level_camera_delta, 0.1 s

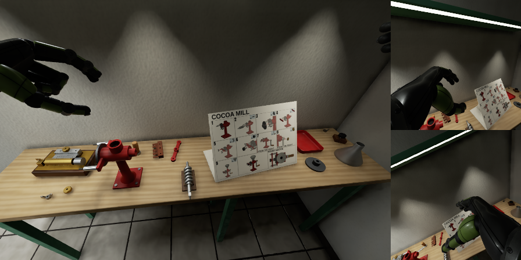R 270 34 226, -75 50 44, 48 -6 88, 96, tips 15 -12 123, 21 106 124, 4 106 125, -13 107 122, -28 104 102. L -185 114 243, 68 64 36, 5 45 -89, 57, tips 15 -11 124, 24 -82 125, 6 -83 125, -10 -41 66, -22 -39 60. Base. Head 4 40. Camera 606, 0 64 77, 100 0 0

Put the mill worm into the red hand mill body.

R500500500 L517539499502523515493t500499500i500501500m500501500r500501500l501500500
